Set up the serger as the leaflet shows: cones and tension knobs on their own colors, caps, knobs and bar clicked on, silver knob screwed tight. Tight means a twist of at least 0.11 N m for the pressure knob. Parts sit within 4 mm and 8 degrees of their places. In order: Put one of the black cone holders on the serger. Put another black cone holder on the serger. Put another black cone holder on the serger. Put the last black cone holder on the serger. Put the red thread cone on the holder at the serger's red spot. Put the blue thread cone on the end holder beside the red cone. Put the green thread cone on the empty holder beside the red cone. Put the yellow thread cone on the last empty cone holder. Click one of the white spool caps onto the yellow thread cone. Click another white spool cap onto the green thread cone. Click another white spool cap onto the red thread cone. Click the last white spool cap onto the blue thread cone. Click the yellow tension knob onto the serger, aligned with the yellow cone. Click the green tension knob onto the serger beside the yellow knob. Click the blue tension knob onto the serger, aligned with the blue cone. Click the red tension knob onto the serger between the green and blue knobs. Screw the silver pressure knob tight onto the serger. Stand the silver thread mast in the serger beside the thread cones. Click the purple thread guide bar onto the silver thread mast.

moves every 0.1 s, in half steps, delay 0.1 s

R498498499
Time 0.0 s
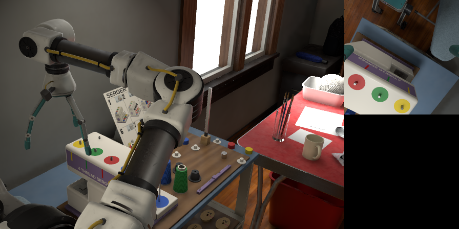C527 R432637476500600500419500559175t500404700i583548700m417548700e507578425

R498498499500520500500t500506500i495497500m505497500
R498498499500550500500t500512500i490494500m510494500
R498498499500558500500t500512500i490494500m510494500
R496498499500542500500t500511500i491495500m509495500
R496498499500520500500t500511500i490495500m510495500
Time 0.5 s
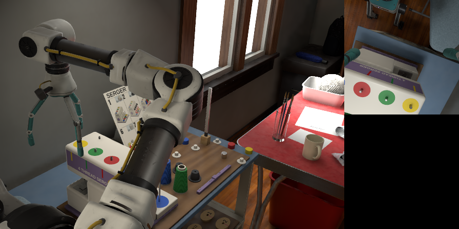C527 R432637476500600500437500577152t500418700i572541700m428541700e506576424

Rt500511500i490495500m510495500
Rt500511500i491495500m509495500
Rt500511500i491494500m509494500
Rt500511500i491494500m509494500
Rt500511500i490494500m510494500
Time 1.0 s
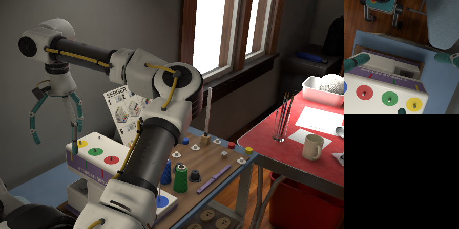C527 R432637476500600500439500579116t500436700i556532700m444532700e506576423

R496498499t500511500i490495500m510495500
Rt500511500i490494500m510494500
Rt500511500i490494500m510494500
R496498499t500512500i490494500m510494500
Rt500512500i490494500m510494500
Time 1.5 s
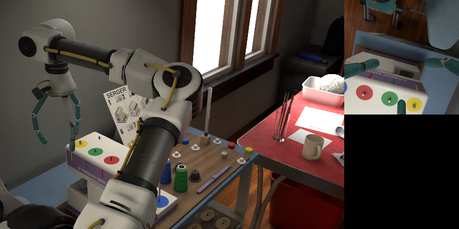C527 R432637476500600500439500579081t500454700i541524700m459524700e506576423

Rt500512500i490494500m510494500
Rt500505500i495497500m505497500
Rt500504500i495497500m505497500
R496498499t500506499i493496499m507496499
R496488499t500502500i497499500m503499500e500506504
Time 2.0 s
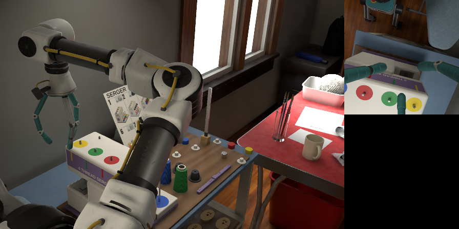C527 R432637476500600500439500579056t500466700i530517700m470517700e506576424

R496474499i499500500m501500500e501508509
R496456499e499506513
R496440499501500498500t500499500e497496512
R496434499e494484509
R496438499e495476507
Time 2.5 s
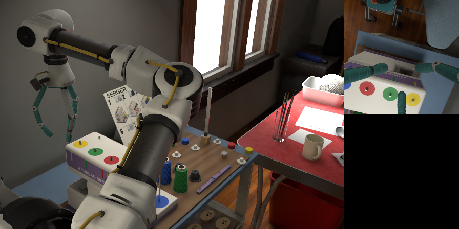C527 R432628476500600500439500579054t500466700i529517700m471517700e505575425

R496440499e496470505
R498440499e497468503
R498438499e497466503
R498438499e497464503
R498440499e497464503
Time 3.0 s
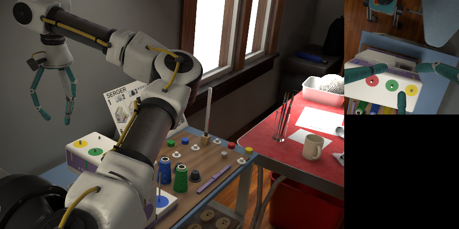C527 R431616476500600500439500579054t500466700i529517700m471517700e504568426

R497442501e496468505
R497448501e498472506
R497460501e499482508
R498476499500500500500e499498508
hold
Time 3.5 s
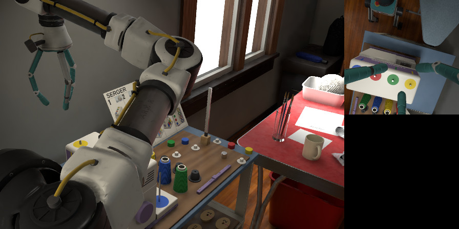C527 R432607476500600500439500579054t500466700i529517700m471517700e504563427

hold
hold
hold
hold
hold
B500497503
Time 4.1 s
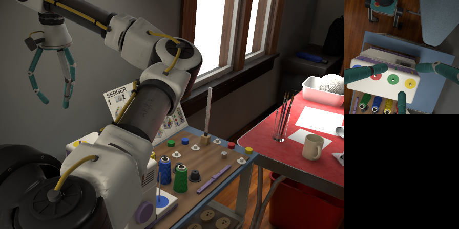C527 R432606476500600500439500579054t500466700i529517700m471517700e503564428

B501490513
B502479528
B503468542
B504458554
B506450564
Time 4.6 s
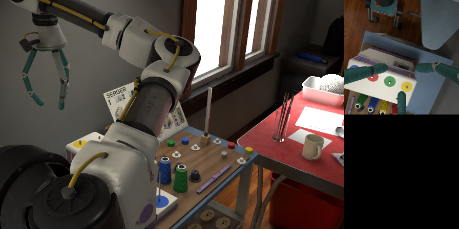C527 R428607472501600500432501573054t500466700i529517700m471517700e508564429

B507444572
B508442576
B508442577
B508444575
B507448570
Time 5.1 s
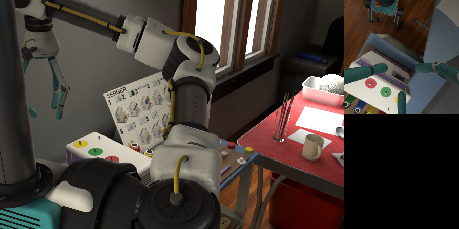C527 R430606455500600500415500553054t500466700i529517700m471517700e514564436

B506455561
B505462550
B503472538
B502483523
B501493509
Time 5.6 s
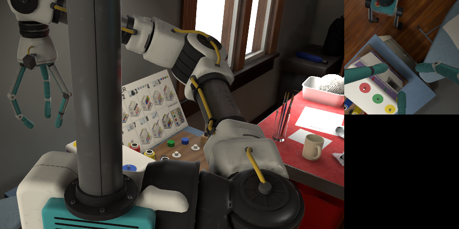C527 R431606445500600500407500536054t500466700i529517700m471517700e515564441

hold
R492500499 B499499501
B500498503
B500496505
B500495506
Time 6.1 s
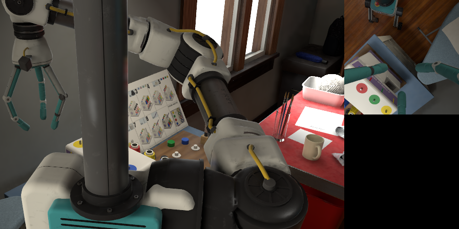C527 R429606444500600500406500535054t500466700i529517700m471517700e516564441

B500494507
B501493508
B501493509
B500493510
B500492511
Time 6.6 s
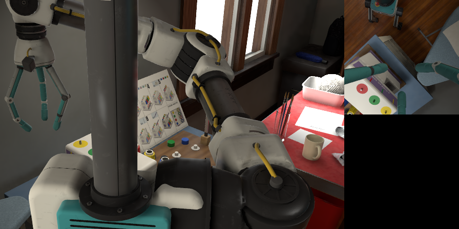C527 R431606443500600500405500532054t500466700i529517700m471517700e517564442

B501491512
B501490512
B501490513
B501490514
B501489514
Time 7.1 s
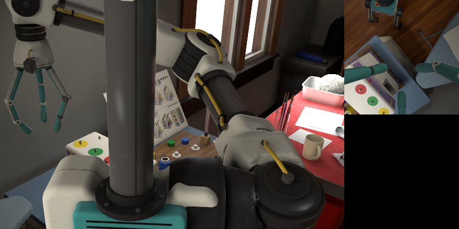C527 R431606440500600500404500528054t500466700i529517700m471517700e518564444

B501489514
B501489514
B501489515
B500489515
B501489515
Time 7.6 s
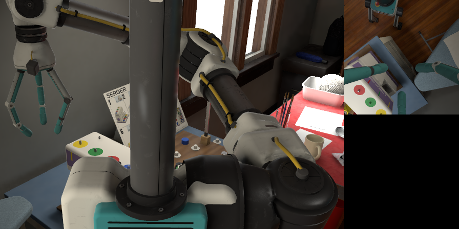C527 R432606438500600500403500523054t500466700i529517700m471517700e519564445

B501489514
B501489514
B500490513
B501490513
B501491512
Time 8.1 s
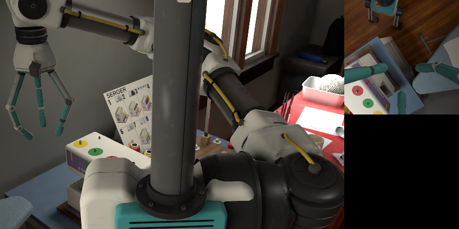C527 R434606435500600500402500518054t500466700i529517700m471517700e519564447

B501491512
B500492511
B500492510
B501493508
B501494507
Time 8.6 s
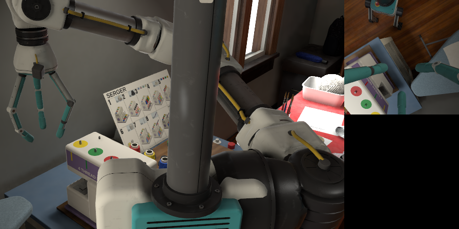C527 R434606432500600500401500514054t500466700i529517700m471517700e520564448

B500496506
B500497505
B500497504
B500498503
hold
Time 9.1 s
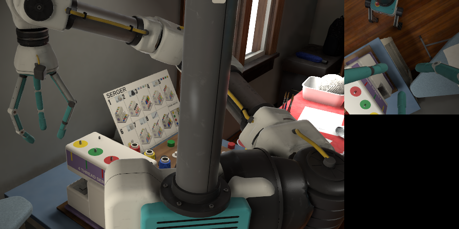C527 R435606432500600500401500512054t500466700i529517700m471517700e520564449

hold
hold
hold
hold
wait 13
B501500502
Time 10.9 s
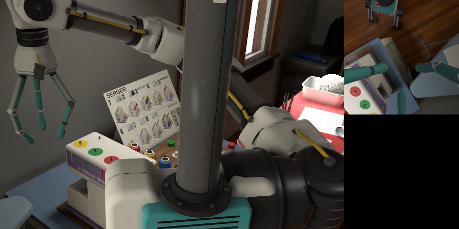C527 R435606432500600500401500512054t500466700i529517700m471517700e520564449

B505500512
B512501529
B519501546
B523502557
B524502559
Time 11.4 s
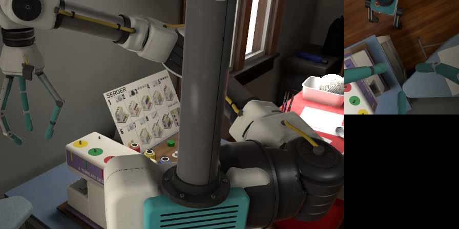C527 R425606429500600500400500500054t500466700i529517700m471517700e506564456

B521502551
B515501536
B507500518
B502494510
B501484514
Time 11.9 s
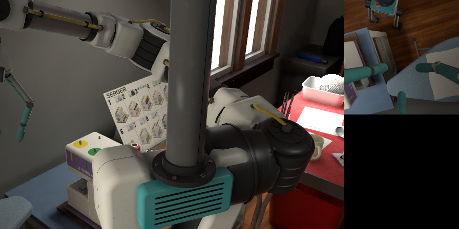C527 R414606425500600500401500488054t500466700i529517700m471517700e493564461

B503471525
B505459536
B507450546
B509442553
B510437558
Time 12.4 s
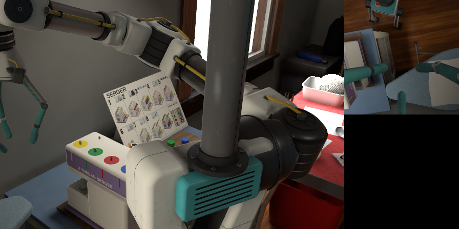C527 R426606423500600500403500475054t500466700i529517700m471517700e500564472

B511434562
B512434564
B512435562
B511438559
B509443553
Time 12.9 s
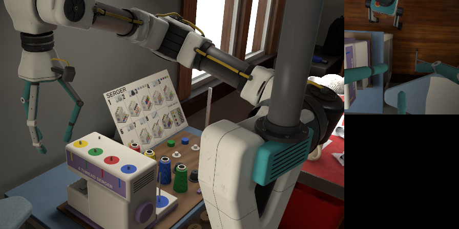C527 R443606424500600500411500454054t500466700i529517700m471517700e503564485

B508451546
B506460537
B504471527
B502483516
B499492509
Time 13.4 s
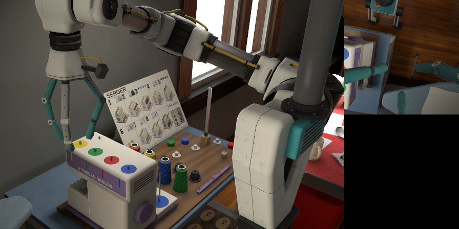C527 R453606426500600500417500444054t500466700i529517700m471517700e504564493

B491491515
B480481532
B470468549
B464459560
B462456563
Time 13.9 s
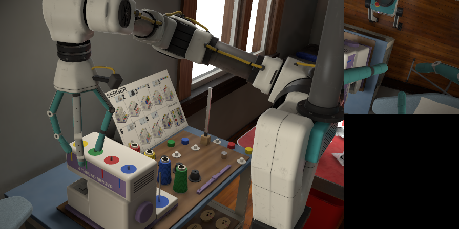C527 R466607411500600501425501433054t500466700i529517700m471517700e511564489

B464460560
B470469550
B480481533
B492493514
hold
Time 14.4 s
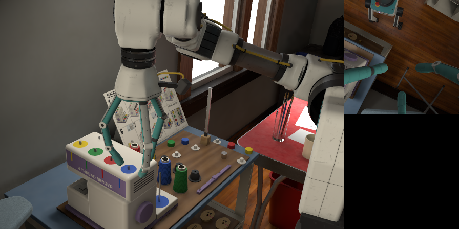C527 R489606404499600500436499423054t500466700i529517700m471517700e519564483

hold
hold
hold
hold
hold
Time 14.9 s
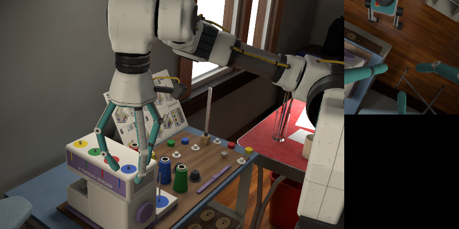C527 R487606402500600500436500423054t500466700i529517700m471517700e519564483

hold
hold
hold
hold
hold
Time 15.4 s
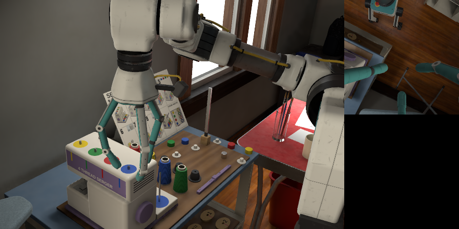C527 R487606403500600500436500423054t500466700i529517700m471517700e519564483

hold
R509506521e511484532
R517516548e523464565
R527532582e542448605
R536546607e549458623
R541556622e551490635
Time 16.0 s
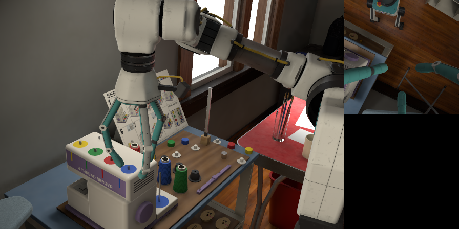C527 R489610410499600500436500423054t500466700i529517700m471517700e524557496

R543560628e550516632
R542564625501498498500
R540566624501498498500
R539566622
R539568622
